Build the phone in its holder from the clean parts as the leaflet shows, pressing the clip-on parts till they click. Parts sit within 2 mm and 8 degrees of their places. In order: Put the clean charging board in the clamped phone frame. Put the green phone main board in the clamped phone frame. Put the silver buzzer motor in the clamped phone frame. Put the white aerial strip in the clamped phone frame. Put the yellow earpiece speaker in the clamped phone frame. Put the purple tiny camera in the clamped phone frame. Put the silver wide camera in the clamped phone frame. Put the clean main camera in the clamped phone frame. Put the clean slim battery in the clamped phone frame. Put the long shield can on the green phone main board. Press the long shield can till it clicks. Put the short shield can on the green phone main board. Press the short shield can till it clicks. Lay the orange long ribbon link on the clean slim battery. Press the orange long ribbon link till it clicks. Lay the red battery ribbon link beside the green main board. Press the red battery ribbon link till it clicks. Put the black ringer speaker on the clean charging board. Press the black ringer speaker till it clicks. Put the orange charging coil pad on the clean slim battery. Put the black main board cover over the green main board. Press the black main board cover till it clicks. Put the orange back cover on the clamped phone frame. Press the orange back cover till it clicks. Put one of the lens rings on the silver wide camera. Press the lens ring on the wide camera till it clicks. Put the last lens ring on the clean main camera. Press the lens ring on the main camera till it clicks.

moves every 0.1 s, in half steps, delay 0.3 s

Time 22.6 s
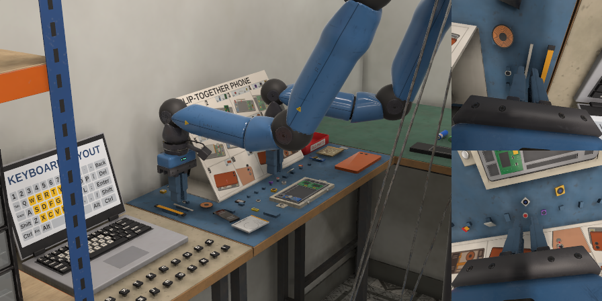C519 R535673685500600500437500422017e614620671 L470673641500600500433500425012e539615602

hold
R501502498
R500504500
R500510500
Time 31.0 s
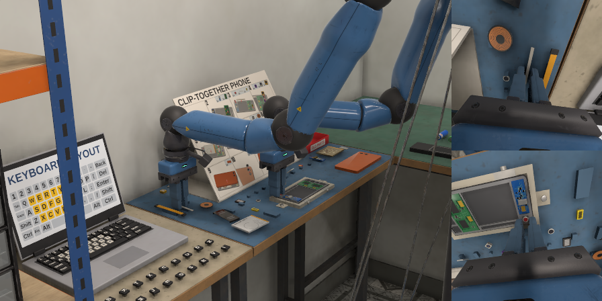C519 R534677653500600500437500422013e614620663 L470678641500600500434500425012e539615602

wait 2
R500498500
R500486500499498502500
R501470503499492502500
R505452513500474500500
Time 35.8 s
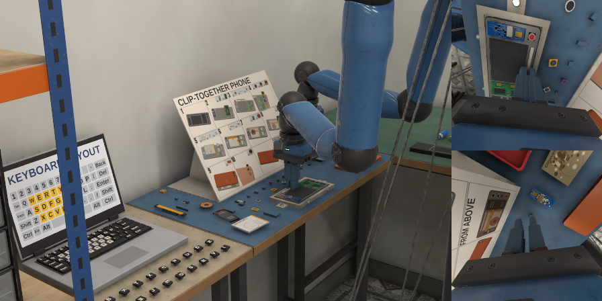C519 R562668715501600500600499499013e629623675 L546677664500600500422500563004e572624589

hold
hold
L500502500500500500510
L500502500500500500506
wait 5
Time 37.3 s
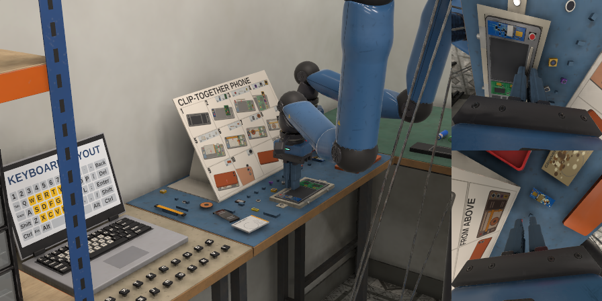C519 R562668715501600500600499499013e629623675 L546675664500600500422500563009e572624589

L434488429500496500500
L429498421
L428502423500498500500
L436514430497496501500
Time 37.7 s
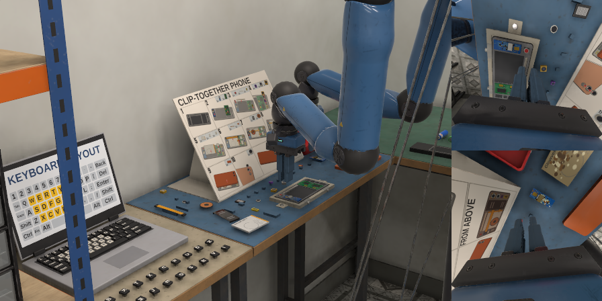C519 R562668715501600500600499499013e629623675 L537668655500600501421500562009e574625584

L448524444
L470530468499498502500
L489528489
L499516497
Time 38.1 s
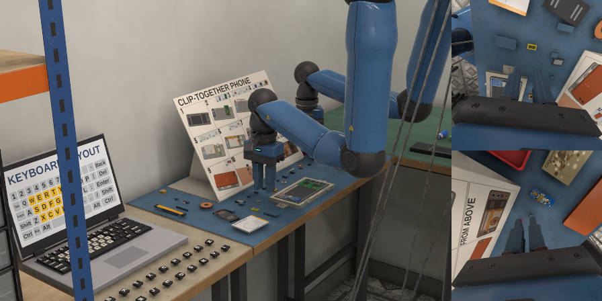C519 R562668715501600500600499499013e629623675 L522670639500600500420500560025e576625581

L500506500
hold
hold
L498502499
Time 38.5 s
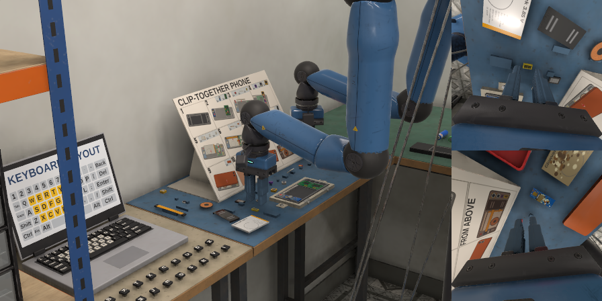C519 R562668715501600500600499499013e629623675 L520675636500600500420500559025e577624580

L498506499
L500514500498498499500
L500518500
L500516500
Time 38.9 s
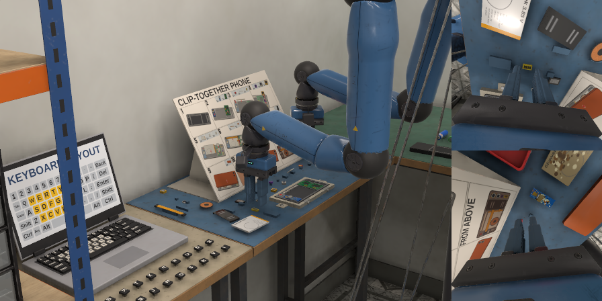C519 R562668715501600500600499499013e629623675 L520675636500600500420500559025e577624580

L500510500
hold
hold
L500500500
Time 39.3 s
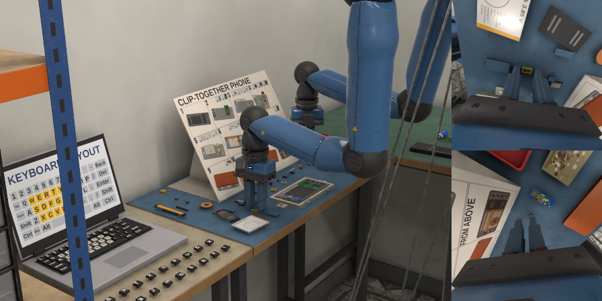C519 R562668715501600500600499499013e629623675 L519679636500600499419500559025e576625581

hold
L500500500500500500489
hold
hold
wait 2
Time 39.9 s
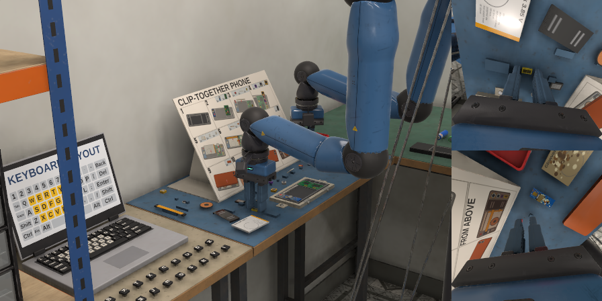C519 R562668715501600500600499499013e629623675 L519679636500600499419500559017e576625581

L500500500500500500496
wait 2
L500498500
L500486500
L502472501
L512456507
L527444518500502500500
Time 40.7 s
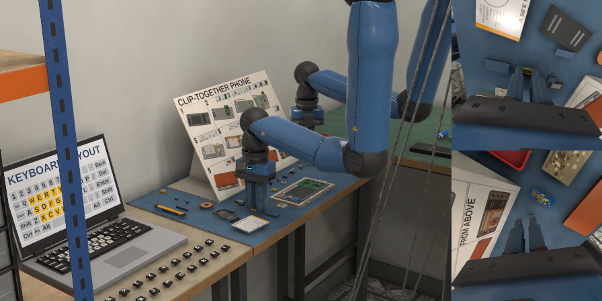C519 R562668715501600500600499499013e629623675 L520678636500600499419500559017e576625581

L554458537
L577482554500502500500
L590496561
L589500563503502499500
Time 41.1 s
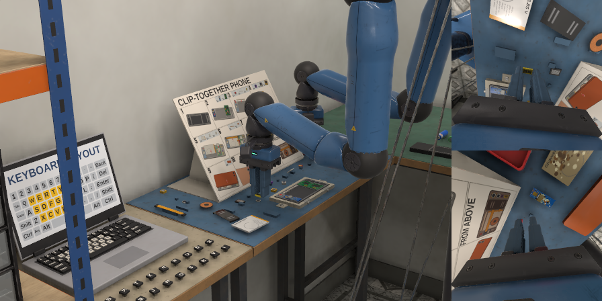C519 R562668715501600500600499499013e629623675 L526668641499600500420500559017e576625581

L589500563503504499500
L589500563501504498500
L589502563
L587504562501502498500
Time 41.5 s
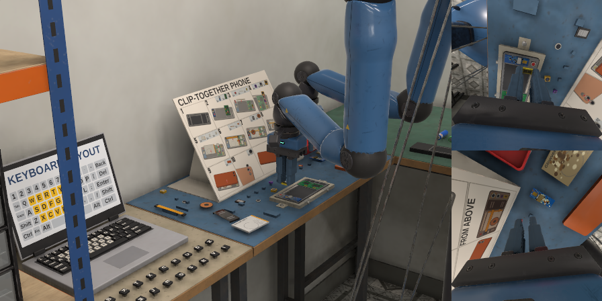C519 R562668715501600500600499499013e629623675 L543667653499600500421499561017e575625581

L577516554
L562528543501502498500
L537530526
L513528510
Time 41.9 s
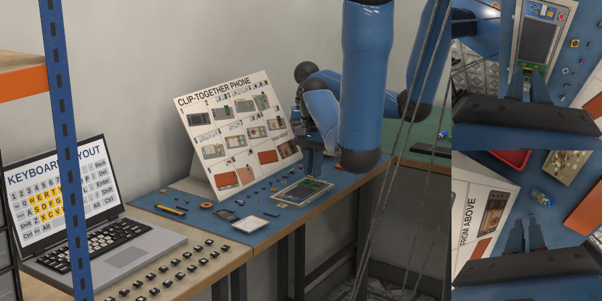C519 R562668715501600500600499499013e629623675 L564669667499600500422500562017e574624589

L500520500
L498512499
hold
L500502500
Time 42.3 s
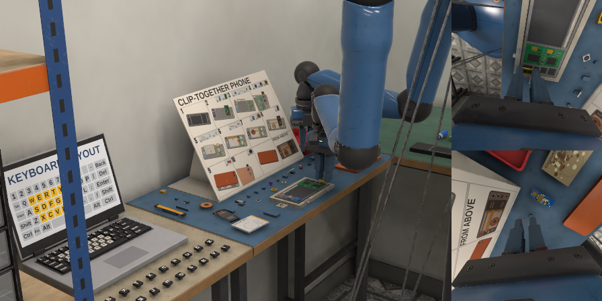C519 R562668715501600500600499499013e629623675 L568675670500600500422500563017e574624591

L500502500
L500502500
hold
hold
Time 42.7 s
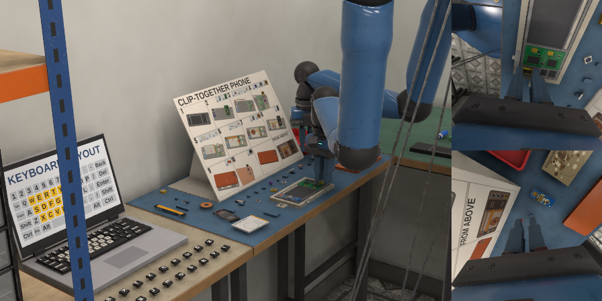C519 R562668715501600500600499499013e629623675 L568676671500600500422500563017e574624591

hold
L500502500
hold
L500504500
hold
L500504500
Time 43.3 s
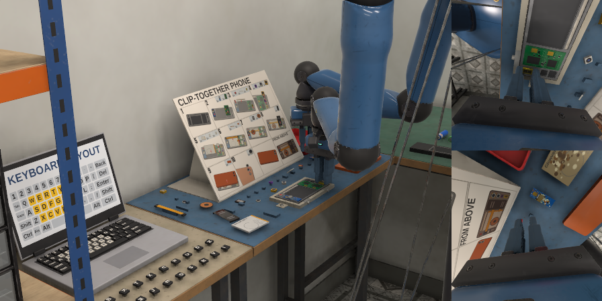C519 R562668715501600500600499499013e629623675 L568676671500600500422500563017e574624591

hold
hold
L500502500500500500510
L500502500500500500504
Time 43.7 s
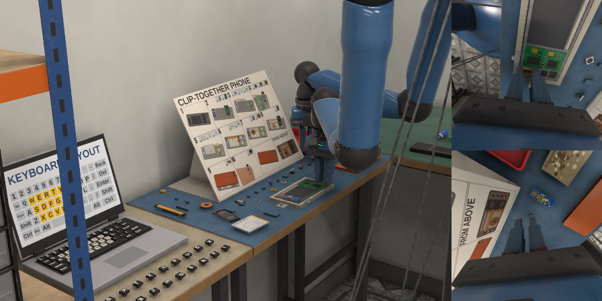C519 R562668715501600500600499499013e629623675 L568677671500600500422500563017e574624591

hold
hold
L500494500
L500480500500498500500
L490468502500484500491
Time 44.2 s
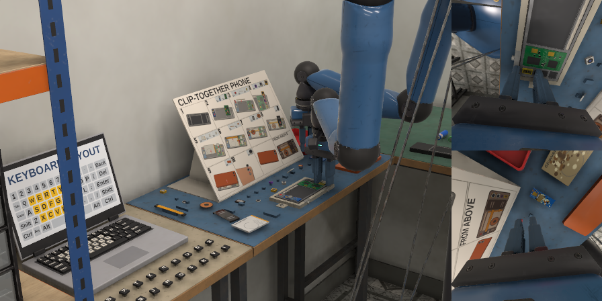C519 R562668715501600500600499499013e629623675 L568677671500600500422500563027e574624591

L474460506500462500500
L453466509500442500500
L432482513500428500500
L422494515500418500500
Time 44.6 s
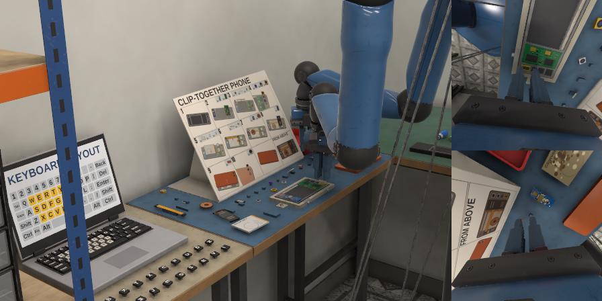C519 R562668715501600500600499499013e629623675 L567672671500600500417500556015e574624592

L420498517500410500500
L421500517499408502500
L422500515499408502500
L427504515500414500500
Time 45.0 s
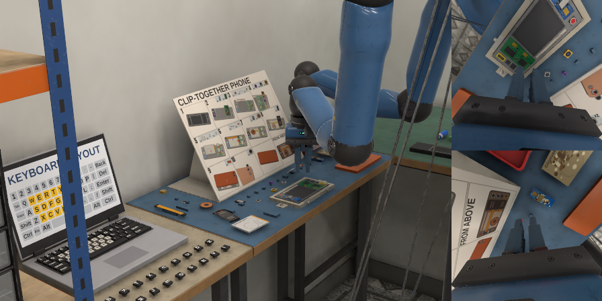C519 R562668715501600500600499499013e629623675 L549668674500600500400501493015e570623598

L434510514500424500500
L450516510499442502500
L474520506501462503500
L491516501502480501500
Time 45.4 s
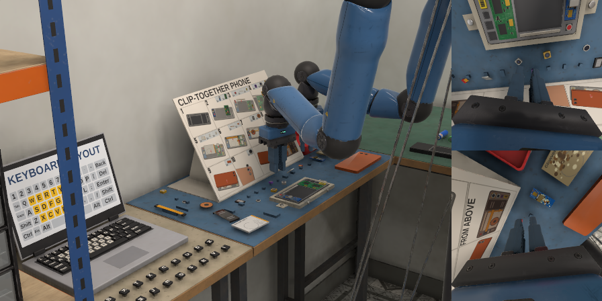C519 R562668715501600500600499499013e629623675 L533669678501600500425500434015e565621605

L499508497
hold
hold
hold
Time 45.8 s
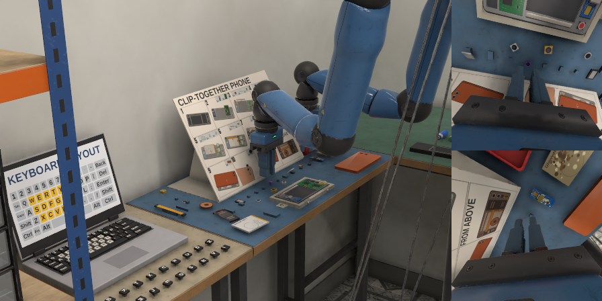C519 R562668715501600500600499499013e629623675 L529673678500600500439500421015e563621606

L501504503
L501508503499504502500
L500512500
L501516498500502500500
L501516498
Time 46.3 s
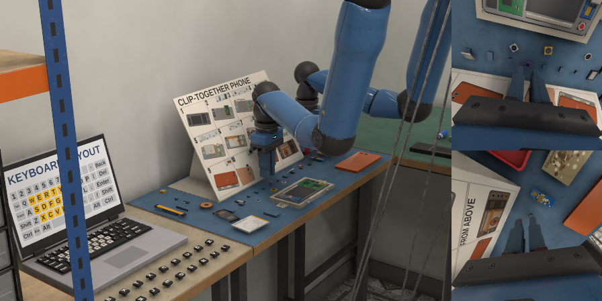C519 R562668715501600500600499499013e629623675 L530673679500600500438500421015e564621606

L500512500
hold
hold
hold
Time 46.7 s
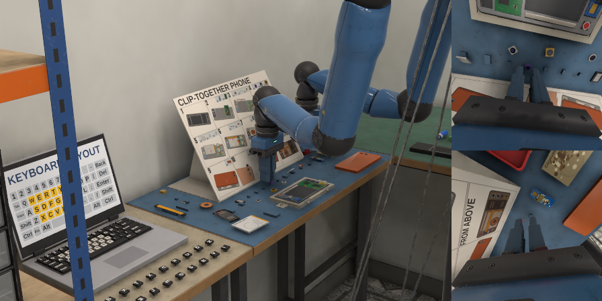C519 R562668715501600500600499499013e629623675 L530677678500600500437500422015e564621606

L500500500500502500492
hold
hold
hold
hold
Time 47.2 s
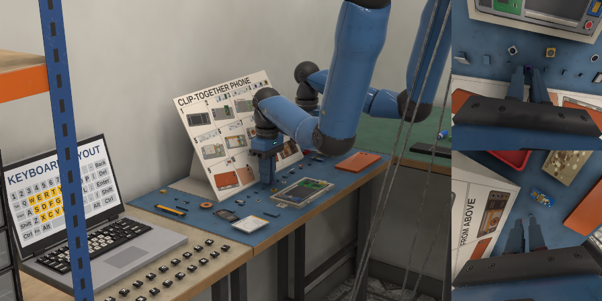C519 R562668715501600500600499499013e629623675 L530677679500600500436500423013e564621606

L500498500500500500497
hold
hold
L501494498
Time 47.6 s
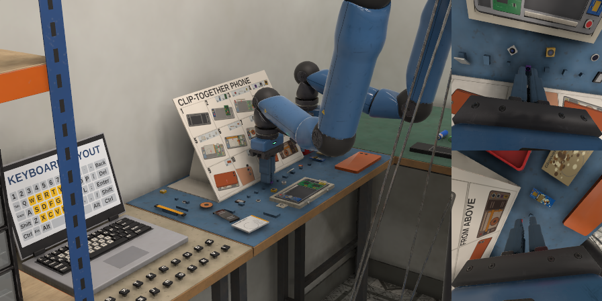C519 R562668715501600500600499499013e629623675 L530677679500600500436500423008e564621606

L501484498
L509470499
L522454498
L548458494
L576476488
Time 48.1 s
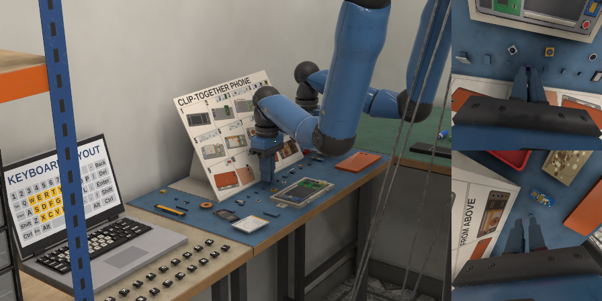C519 R562668715501600500600499499013e629623675 L530676678500600500436500423008e564621606

L592492486
L597498486
L588510487
L572524489
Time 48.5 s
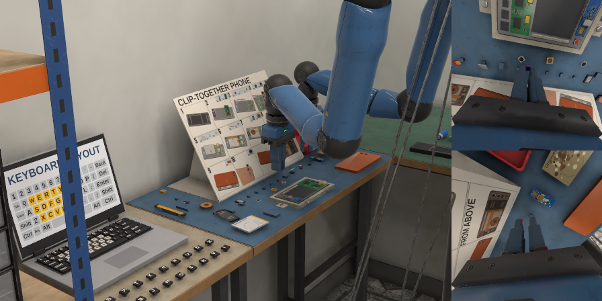C519 R562668715501600500600499499013e629623675 L540668677500600500436500423008e567622603

L549530492
L523530497
L506522500
L500512500500498500500
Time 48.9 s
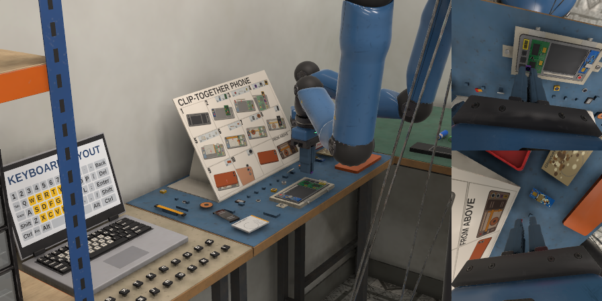C519 R562668715501600500600499499013e629623675 L560671674499600500436499423008e573624596

L498508499
hold
L500502500
hold
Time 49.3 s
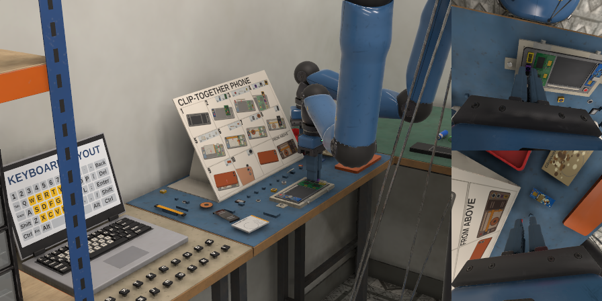C519 R562668715501600500600499499013e629623675 L562675674499600500437499422008e573624595

hold
L500500500
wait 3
L500500500501500498500
L500502500
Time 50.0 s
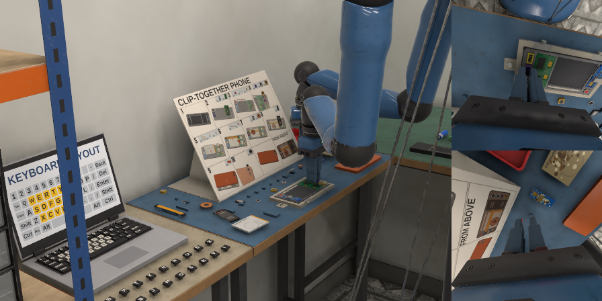C519 R562668715501600500600499499013e629623675 L562676674499600500437500422008e573624595

L500504500
L500504500
hold
hold
L500500500500500500505
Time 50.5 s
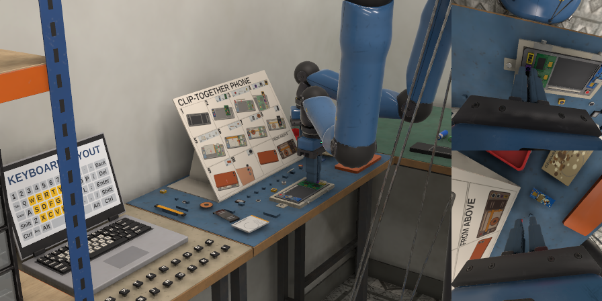C519 R562668715501600500600499499013e629623675 L562676674500600500437500422008e573624595

hold
hold
hold
R499500497500500500506 L500498500
R494500489 L501488498
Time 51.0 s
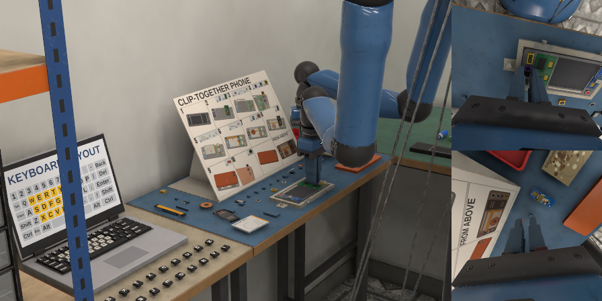C519 R562668715501600500600499499013e629623675 L562676674500600500437500422013e573624595

R488500476 L500474496500496500540
R476500453499500502500 L485464479500484500540
R465500433 L468460457500470500538
R456500417 L451474434500460500500
R453500409 L439490418500452500500
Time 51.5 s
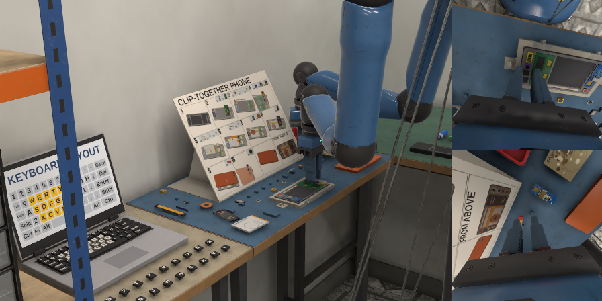C519 R560668711500600500600500499019e629623674 L561673673500600500439500421034e573624594

R450500406 L433498410500444500500
R451502410 L433500410499440502500
R457512420 L433500410497438501500
R467522434 L433500412498436499500
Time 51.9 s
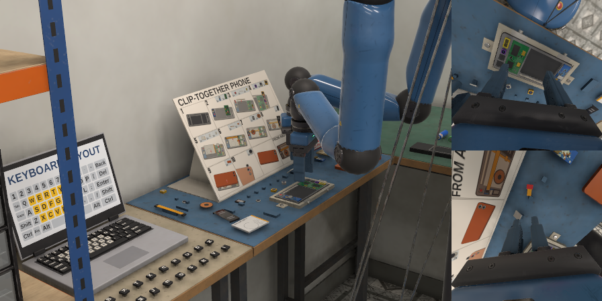C519 R550668693500600500600500499019e625623671 L550668658500600501468501405065e575625582

R481528462 L433500412499436502500
R493526486 L432502409499436502500
R498514499 L432502409497440501500
R500504500 L433502412497444501500
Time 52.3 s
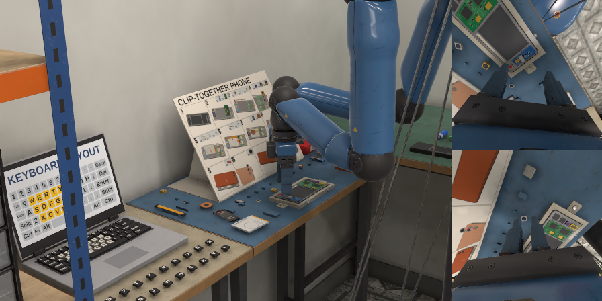C519 R542671677500600500600500499019e621622669 L535668638501600501515501401065e582624574

L440506421499450502500
L448514431499458502500
L466520456497470501500
L484524481497482501500
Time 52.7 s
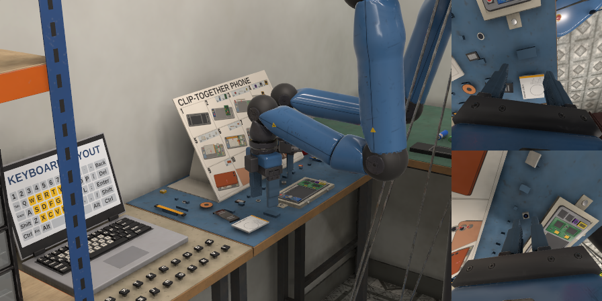C519 R541674676500600500600500499019e621622669 L521668619501600501556500417065e586623575

L495516496
hold
hold
L500500500
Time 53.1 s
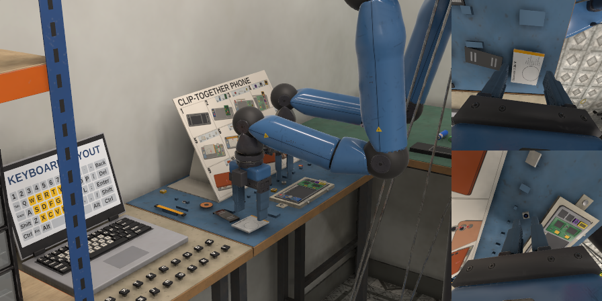C519 R541674676500600500600500499019e621622669 L515672611500600500571500430065e586624577

R500500500
R499504502501498498500
R501508503
R501514503500498500500
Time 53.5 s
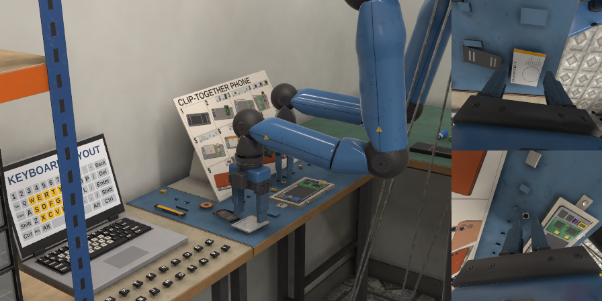C519 R541674676500600500600500499019e621622669 L515673611500600500571500430065e587624577

R501518503
R502514501500498500500
R500510500
hold
